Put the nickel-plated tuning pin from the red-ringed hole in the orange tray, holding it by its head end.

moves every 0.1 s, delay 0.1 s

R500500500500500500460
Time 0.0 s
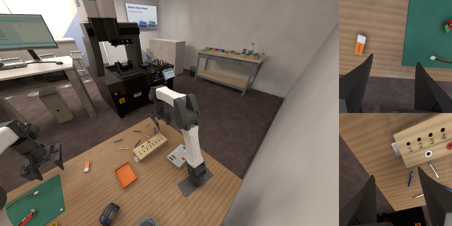C538 R492636386501600496415499447075 L367636309502600500415502447075

R495499495506499501460
R488497487515496502466
R483494480523495504500
R480493478527496507500
R481494479528498510500
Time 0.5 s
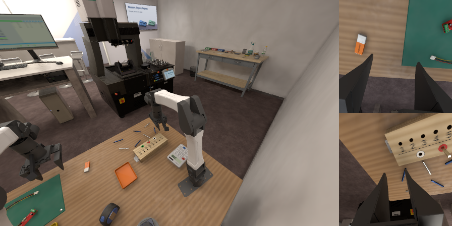C538 R487636380496599517418506443033 L367636309502600500415502447075

R484497481527500512500
R486499480525501514500
R486500479524501516500
R485501479522501518500
R483503478520501520500
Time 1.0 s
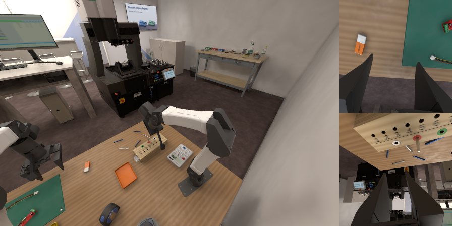C538 R478635371473579555416509446033 L367636309502600500415502447075

R483507478517501518500
R483512480512501515500
R488512486507501510500
R495508492504501505500
hold
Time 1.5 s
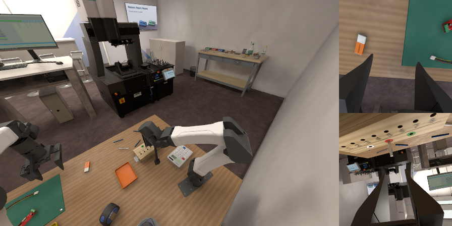C538 R470639362456558569415499447033 L367636309502600500415502447075

hold
R500500502
R495503509500500501500
R489509517499499501500
R489519523498499499500
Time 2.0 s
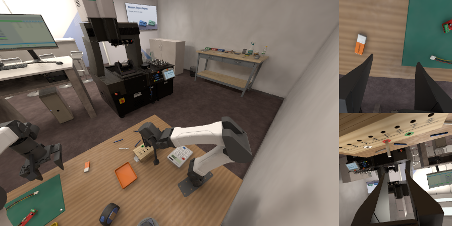C538 R469639363456556570415499447033 L367636309502600500415502447075

R490523523497500498500
R491520519
R491515514498499500500
R492508510
R495504507
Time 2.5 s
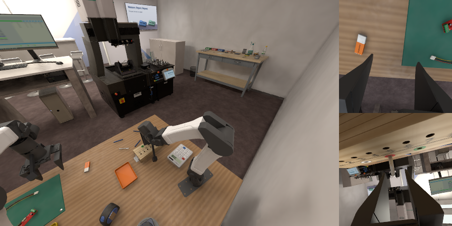C538 R465650371457561567415499447033 L367636309502600500415502447075

hold
R496499503
hold
hold
R497499502500499500468
hold
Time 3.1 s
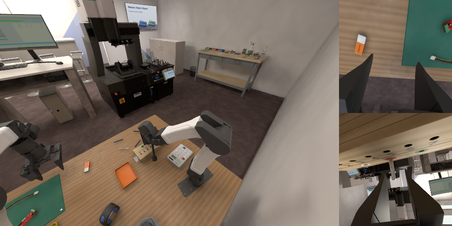C538 R465651372457561567415499447033 L367636309502600500415502447075

R496498502
hold
R495496502
R495490501500499502500
R495483501
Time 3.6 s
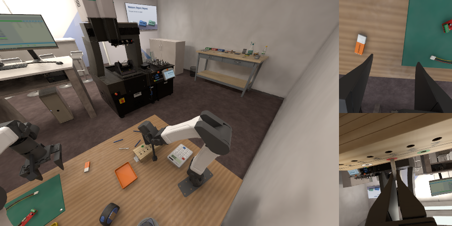C538 R465651373458561567415500447005 L367636309502600500415502447075

R496475501501499503500
R496468501
R497466502
R496471501
R496479501
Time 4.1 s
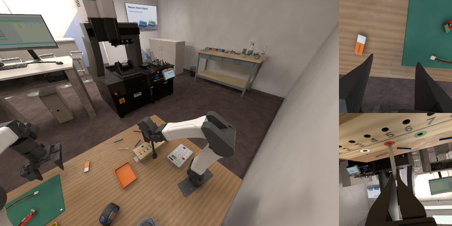C538 R466644373458561567415500447005 L367636309502600500415502447075

hold
hold
hold
R489492486494495502500
R479492471488491501500
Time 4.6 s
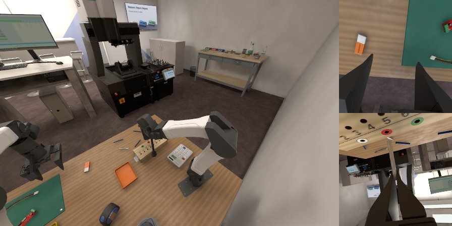C538 R465640372457561567415499447005 L367636309502600500415502447075

R472493462481490500500
R470497458475490497500
R473502458471492494500
R475504461470495492500
R477505464471497490500
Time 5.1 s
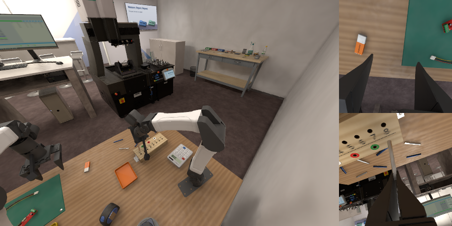C538 R454639354454582533423482439005 L367636309502600500415502447075

R479506465471499489500
R480508466471501487500
R482510467472502486500
R481512466473502485500
R481515465474503484500
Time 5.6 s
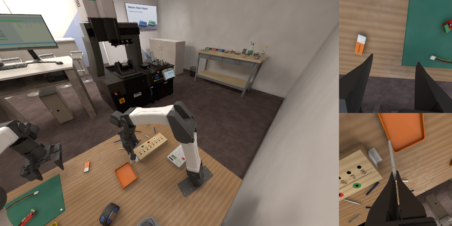C538 R445643339474596491418473450005 L367636309502600500415502447075

R482520467477503483500
R486522472481503485500
R490516481487502490500
hold
hold
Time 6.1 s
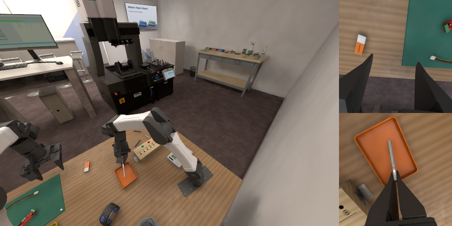C538 R440651327495593464410480461005 L367636309502600500415502447075

hold
R500512495498500499500
R503524493
R504526493498501498500
R503520494
R501513495
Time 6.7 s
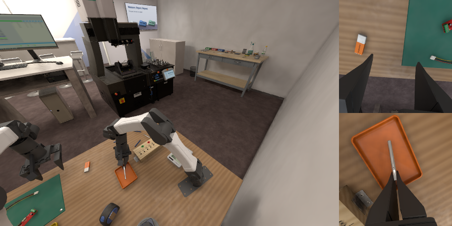C538 R440656327495593464410480461005 L367636309502600500415502447075

R501510496
hold
hold
R500503498499500500519
R499497500500500500500
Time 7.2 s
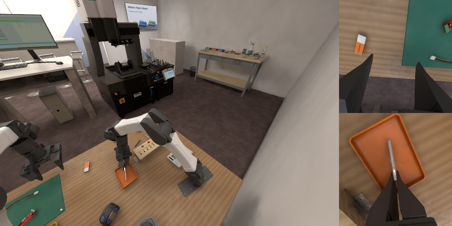C538 R440658326495593464410480461005 L367636309502600500415502447075

R499486499502500501500
R497471499505501503500
R496457501508502505500
R495447501509502506500
R497447500509501506500
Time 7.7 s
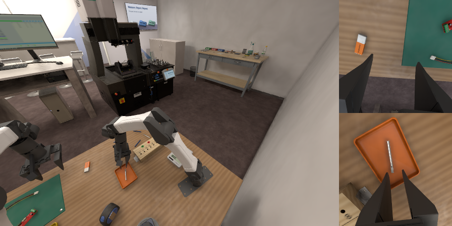C538 R440649327493595469410481462024 L367636309502600500415502447075

R499455499508501505500
R502471499
hold
R501492500
hold
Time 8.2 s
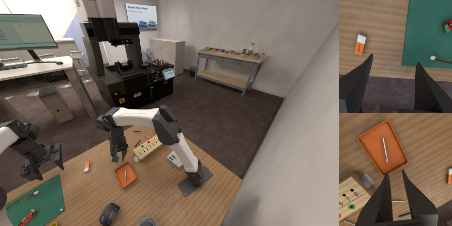C538 R440637327488596475410479461024 L367636309502600500415502447075

hold
hold
hold
hold
hold
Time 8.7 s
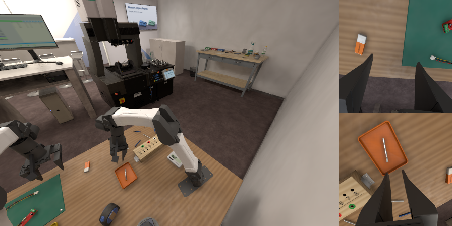C538 R440637327488596475410479461024 L367636309502600500415502447075

hold
hold
hold
hold
hold
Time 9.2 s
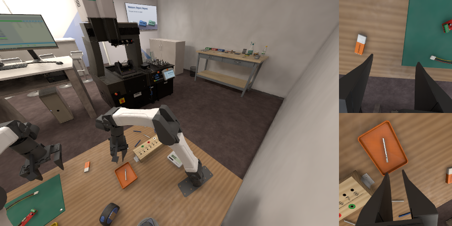C538 R440637327488596475410479461024 L367636309502600500415502447075

done
